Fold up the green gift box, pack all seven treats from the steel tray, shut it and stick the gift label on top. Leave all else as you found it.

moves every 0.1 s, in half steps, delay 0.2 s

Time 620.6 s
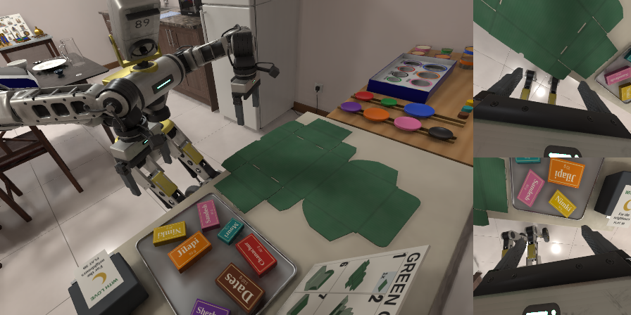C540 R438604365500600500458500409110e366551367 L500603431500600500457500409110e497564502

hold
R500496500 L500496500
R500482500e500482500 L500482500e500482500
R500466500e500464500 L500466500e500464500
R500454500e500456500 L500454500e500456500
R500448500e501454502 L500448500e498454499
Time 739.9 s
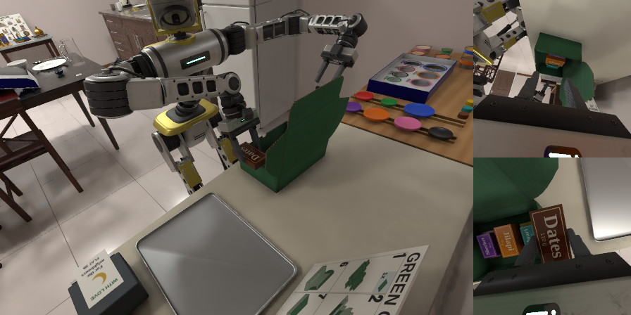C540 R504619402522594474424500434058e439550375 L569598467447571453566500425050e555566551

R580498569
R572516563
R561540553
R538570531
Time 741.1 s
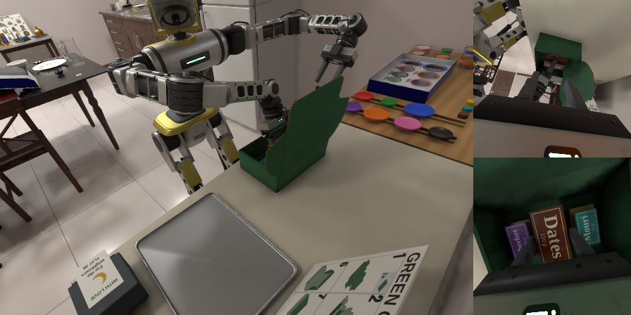C540 R529637423523594474425500434066e464563393 L569598467447571453566500425050e555566551

R499454498
R495412495
R479410485504504501500
R465430471513512501500
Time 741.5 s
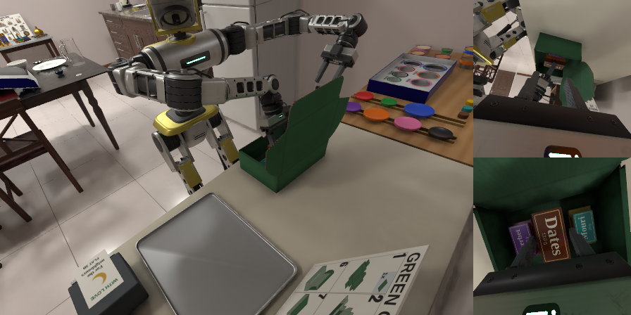C540 R528627423523594474425500434066e462558391 L569598467447571453566500425050e555566551

R458456462525526501500
R456476461537540500465
R454486461544544500500e426510446
R454488461544544500500e424516451
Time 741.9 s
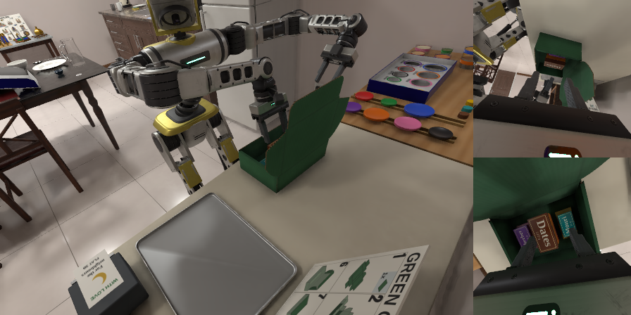C540 R519616415519597488414511451057e450554381 L569598467447570453566500425050e555566551

R456488461542544501500
R456488463544546500500
R454486461544546500500
R454486461544544500500
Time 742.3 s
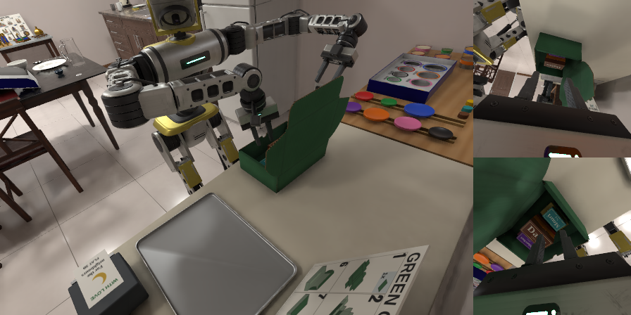C540 R509614407520597514403522489031e432559371 L569598467447570453566500425050e555566551

R456488461544544500500
R456488463544544500500 L501498496
R457488460542544502500 L509484474501500502500
R461488457542544501500 L520470453502500506500
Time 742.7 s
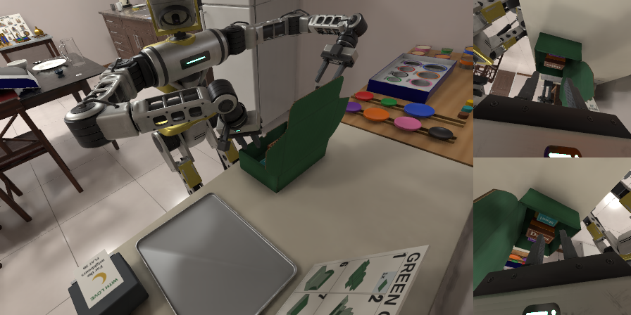C540 R499610398529588537406519530031e412565366 L569598467447570453566500425050e555566551

R469488451544544500500 L525466443502500506500e527486434
R480488445544542500500 L525464441500500506500e526482430
R495490439540540501500 L523464441500500506500
R510490433534536501500 L525468441500498506500
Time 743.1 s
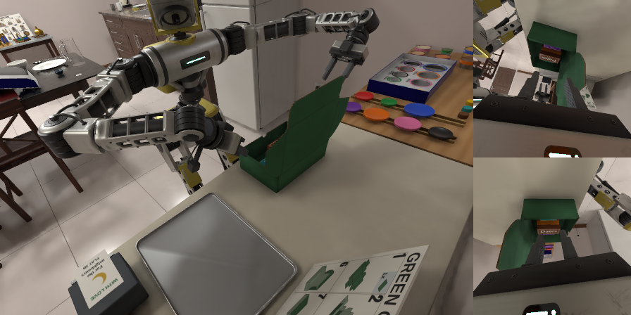C540 R492608387544573552422502563031e396570367 L574590455444568454566503425050e561563537

R533494426521522500500 L525466441500498506500
R553496424 L523464441502500506500
R571500430e595498496 L525466441502500506500
R575504441e602492500 L524468445499500504500
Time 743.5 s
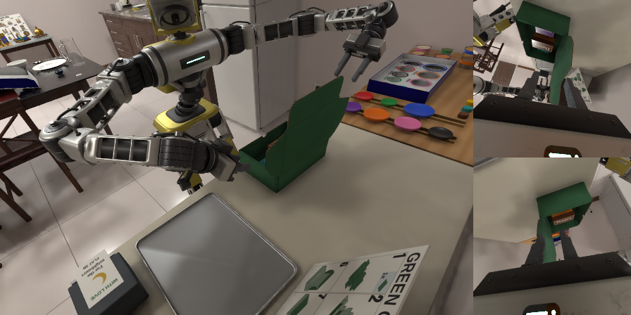C540 R499606371554564555435490575031e402573367 L579583442440566454566507425050e564560520

R549504467 L514480469499500502500
L505494490
R502496501
hold
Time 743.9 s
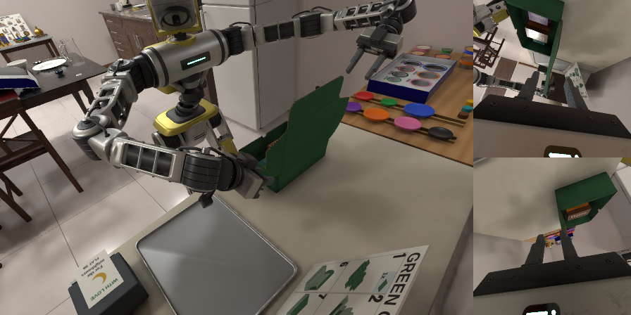C540 R509606363553564555434490575031e416572367 L582578435439564454566509425050e563558507

hold
R500502500
hold
R499502498
hold
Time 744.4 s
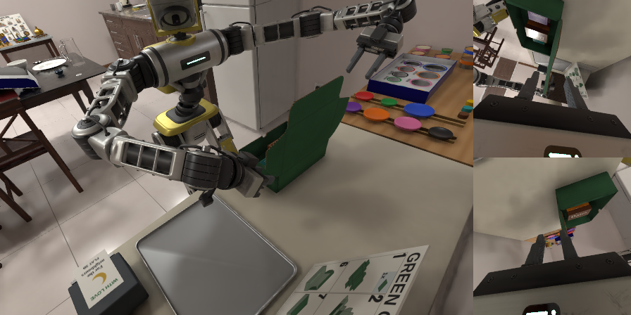C540 R509606363554564555434491575031e416572367 L582578435439564454566509425050e563558507

hold
hold
R511500509 L482520487
R522500519 L465540471
R527502523 L459546466e502516514
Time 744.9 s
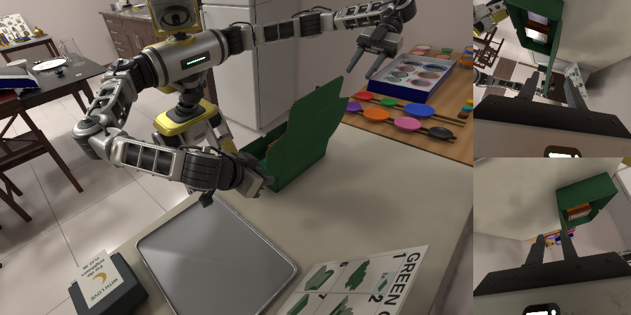C540 R509607363554564555434491575031e417572367 L582579434439564453566508425050e564559508

R527500523 L457544466
R525500522 L458544468
R523500521499502498500 L458546468
R514500513 L458544468
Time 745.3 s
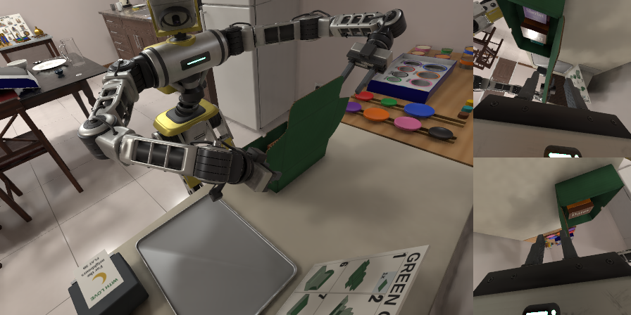C540 R515607368553564555434491575031e420572367 L572589427439564454566509425050e564563510

L460540470
L474524482
R500500500 L492508494
hold
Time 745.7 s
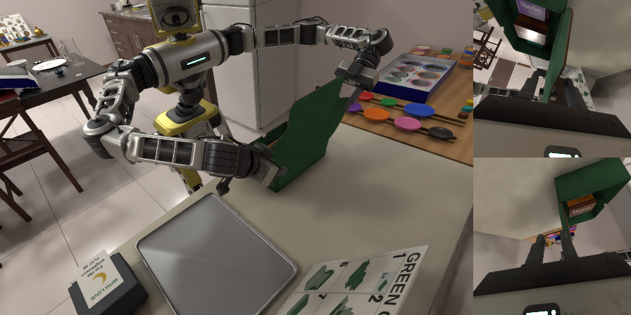C540 R518607370554564554435491575031e421572368 L563598420439564454566509425050e564566510

L500500500500500500460
L500500500500500500460
L500500500500500500460
hold
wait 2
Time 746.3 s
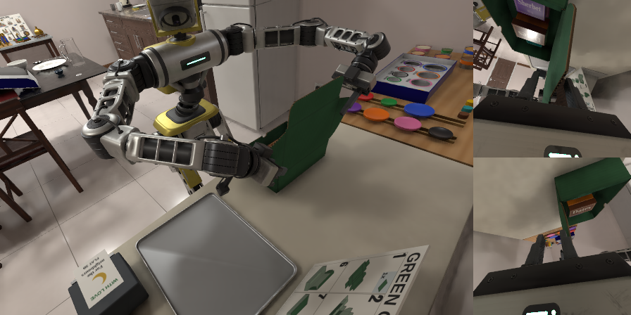C540 R518607370554564554435491575031e421572368 L563598420439564454566509425050e564566510

L500500500500500500477
hold
hold
hold
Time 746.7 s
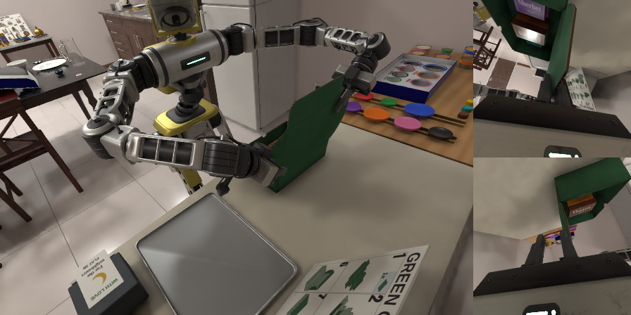C540 R518607370554564554435491575031e421572368 L563598420439564454566509425003e564566510

R500500500500500500529
R495500505 L500500500500500500500
R491498513
R486498531
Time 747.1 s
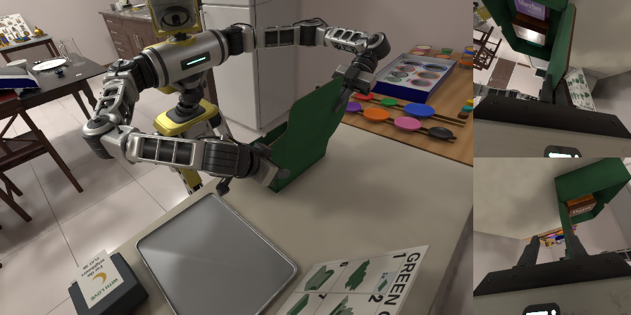C540 R517607371555564554435491576059e420572367 L563598420438564454565509425003e564566510

R487496548
R498496557
R511496559
R524496556 L501500498
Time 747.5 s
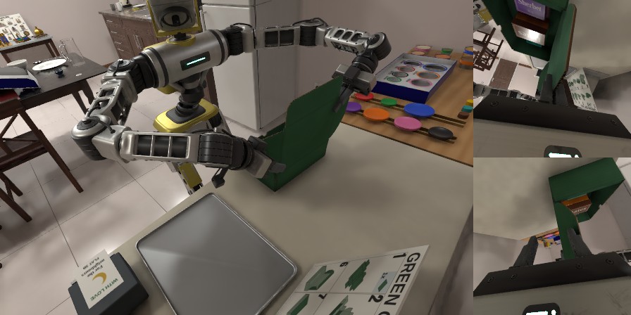C540 R515606379554564554435491576060e415572367 L563598420438564455565509424003e564566509

R535498548
R546500537
R553500526
R549502519
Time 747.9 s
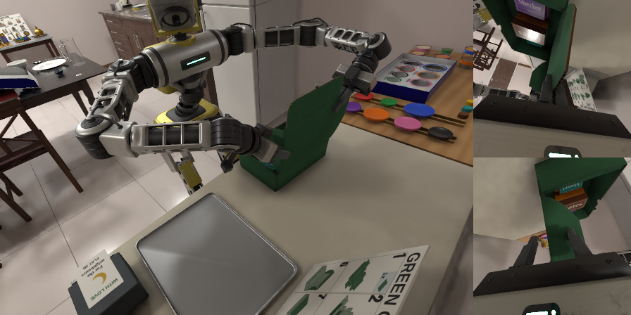C540 R523606390554564555435491575060e420572367 L563598420438564455565509424003e564566509

R541502513500500500480
R528502511
R514500506500502500465
R505494503
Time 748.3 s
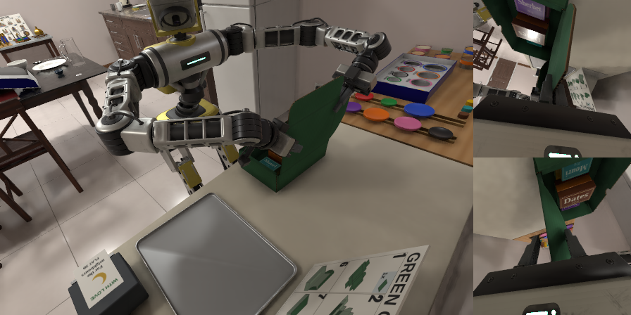C540 R531606393553564555434491575040e429572370 L563598420439564454565509425003e564566509

R500490500
R500492500
hold
R499500498500500500494 L500500500500500500528
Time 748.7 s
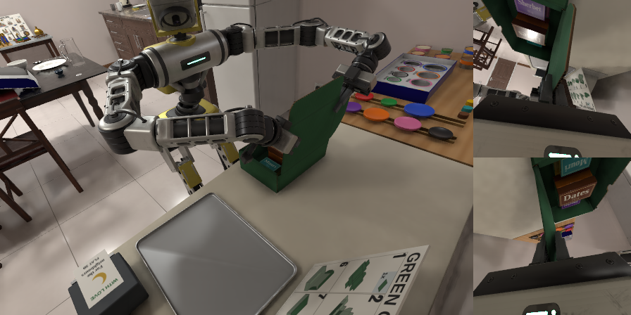C540 R531605394554564555435491575014e430571370 L563598420439564454566509425003e564566510

hold
hold
hold
R500500500500502500497 L505496505
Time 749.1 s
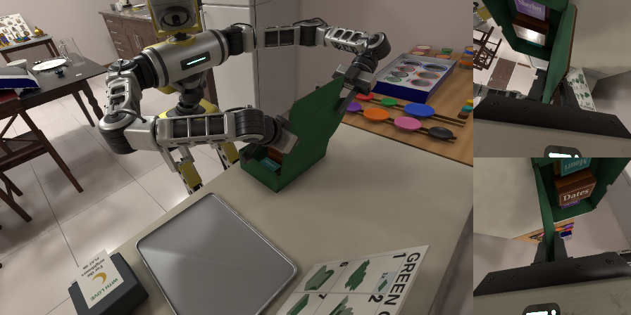C540 R531605394554564555434491575009e430571370 L563598420439564454566509425031e564566510

L526474520
L552450535
L567446531
R502500499 L571462515
L556510501
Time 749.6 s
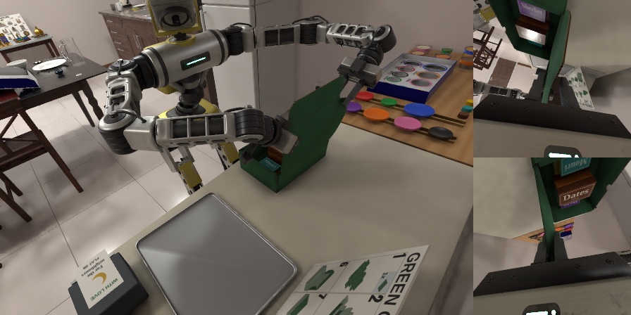C540 R531605394554564555434491575009e430571370 L573590426439564453566509425031e564563509

L536560494
L518590499
L505590509500500500529
L498556513e502518522
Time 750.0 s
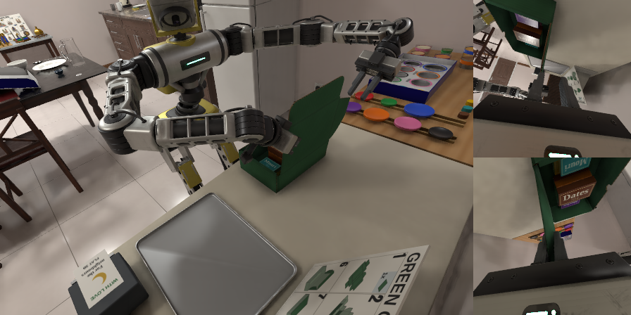C540 R531605394554564555434490575009e430571370 L582597426438564454565509425031e563567500

L489516513
L472500518
L456498521
L446498513
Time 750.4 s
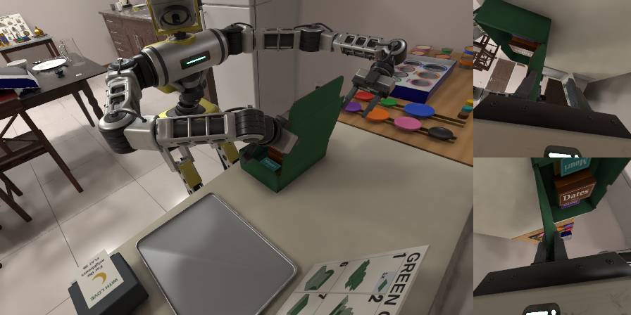C540 R531605394553564555434491575009e430571370 L581606428439564453566509425059e564569507

L440498502
L440498488
L445498474
L456500461
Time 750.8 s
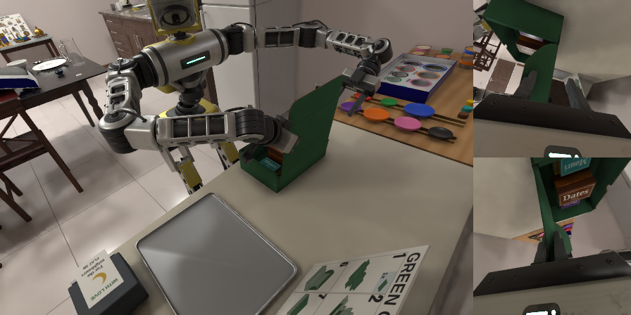C540 R531605394553564555434491574009e430571370 L569606430439564453566508425059e564569517

L465500452
L472500452
L478500459500500500480
L484500473
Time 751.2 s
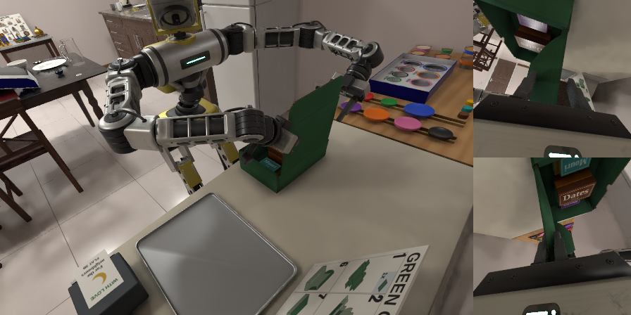C540 R531605393554564555434491575009e430571370 L561606421438564454565509425060e564570511

L492498486500498500468
L495494495
L496490501
hold
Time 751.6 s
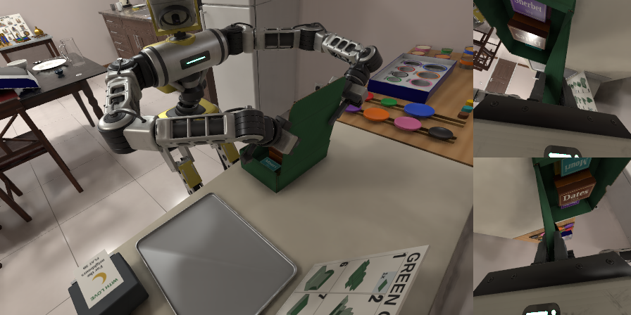C540 R531605394554564555435491575009e430571370 L558606417438564454566509425014e564570509

hold
L500498500499500498493
hold
hold
